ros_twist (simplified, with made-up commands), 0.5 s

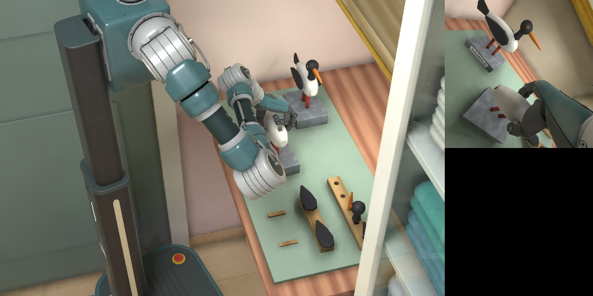R 379 -112 942, 0 -21 -98, 99 -10 2, 56, tips 15 11 125, 24 82 125, 7 82 125, -10 41 63, -22 39 58. Base. Camera -392 -1345 2290, 31 64 -70, 88 -47 -3

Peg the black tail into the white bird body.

twist: {linear: {x: 0.009, y: -0.006, z: 0.089}, angular: {x: -0.04, y: 0.01, z: 0.00}}
gripper: {position: 0.043}
thumb: {thumb_x: -0.001, thumb_y: 0.015, thumb_z: -0.002}
index: {index_x: 0.000, index_y: -0.017, index_z: 0.000}
middle: {middle_x: 0.000, middle_y: -0.017, middle_z: 0.000}
ring: {ring_x: 0.000, ring_y: -0.002, ring_z: 0.004}
little: {little_x: 0.001, little_y: 0.000, little_z: 0.002}
cmd_vel: {linear: {x: 0.000, y: 0.000}, angular: {z: 0.000}}
